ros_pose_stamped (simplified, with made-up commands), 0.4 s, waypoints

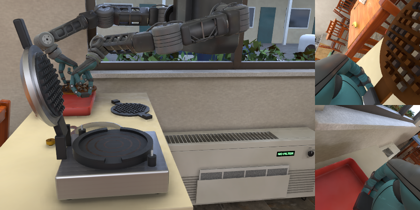R 560 -307 957, 1 6 -100, -100 6 -1, 28, tips 16 24 124, 24 67 125, 6 67 125, -11 43 56. L 583 -43 961, 3 42 -91, -100 7 0, 28, tips 14 -24 124, 23 -67 126, 6 -67 125, -10 -43 56. Base. Camera 953 1067 1261, -53 -80 -29, -84 55 2
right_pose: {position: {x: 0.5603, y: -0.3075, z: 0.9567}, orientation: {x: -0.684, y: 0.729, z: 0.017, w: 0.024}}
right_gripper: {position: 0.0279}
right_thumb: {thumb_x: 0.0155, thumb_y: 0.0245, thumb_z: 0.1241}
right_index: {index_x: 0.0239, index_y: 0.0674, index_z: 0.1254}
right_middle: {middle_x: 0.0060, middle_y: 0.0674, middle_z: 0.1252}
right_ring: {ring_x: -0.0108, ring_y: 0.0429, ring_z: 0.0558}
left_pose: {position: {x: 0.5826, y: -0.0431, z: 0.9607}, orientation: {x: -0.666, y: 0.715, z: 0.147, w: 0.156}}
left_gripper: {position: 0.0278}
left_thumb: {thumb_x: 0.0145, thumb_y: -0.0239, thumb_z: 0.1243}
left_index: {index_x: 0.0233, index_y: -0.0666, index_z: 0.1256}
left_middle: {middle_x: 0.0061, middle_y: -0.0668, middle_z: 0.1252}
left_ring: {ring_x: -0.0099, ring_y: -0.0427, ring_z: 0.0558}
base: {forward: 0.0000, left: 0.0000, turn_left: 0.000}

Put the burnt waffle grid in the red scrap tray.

right_pose: {position: {x: 0.5532, y: -0.3868, z: 0.9266}, orientation: {x: -0.618, y: 0.785, z: 0.013, w: 0.028}}
right_gripper: {position: 0.0134}
right_thumb: {thumb_x: 0.0183, thumb_y: 0.0578, thumb_z: 0.1117}
right_index: {index_x: 0.0218, index_y: 0.0501, index_z: 0.1200}
right_middle: {middle_x: 0.0054, middle_y: 0.0514, middle_z: 0.1187}
right_ring: {ring_x: -0.0108, ring_y: 0.0430, ring_z: 0.0558}
left_pose: {position: {x: 0.6189, y: -0.1298, z: 0.9304}, orientation: {x: -0.603, y: 0.769, z: 0.132, w: 0.168}}
left_gripper: {position: 0.0132}
left_thumb: {thumb_x: 0.0188, thumb_y: -0.0580, thumb_z: 0.1112}
left_index: {index_x: 0.0217, index_y: -0.0483, index_z: 0.1193}
left_middle: {middle_x: 0.0059, middle_y: -0.0515, middle_z: 0.1182}
base: {forward: 0.0001, left: -0.0001, turn_left: 0.000}
